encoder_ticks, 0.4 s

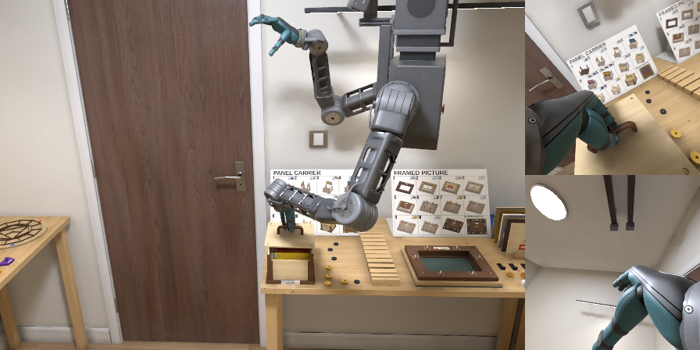R joints 61 7 -34 119 19 -56 50, 503 91 879, 53 77 -34, 48 6 88, 96, tips 15 -12 123, 21 106 124, 4 106 125, -13 107 122. L joints 10 32 -35 97 65 -66 -46, 399 114 183, -15 -4 -99, -27 96 0, 3, tips 14 -36 125, 21 -54 126, 4 -53 125, -13 -52 122. Torso joints 699. Base. Camera -78 1636 992, 34 -87 -35, -94 -35 -3
2740,2127,1663,3404,2266,1408,2618,96,15,-12,123,21,106,124,4,106,125,-13,107,122,2165,2414,1646,3154,2782,1299,1526,3,14,-36,125,21,-54,126,4,-53,125,-13,-52,122,699,0,0,2048

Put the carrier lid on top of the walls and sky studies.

2740,2127,1663,3404,2266,1408,2618,96,15,-12,123,21,106,124,4,106,125,-13,107,122,2151,2429,1657,3151,2798,1306,1515,0,14,-42,123,21,-50,125,4,-52,125,-13,-51,121,699,0,0,2048
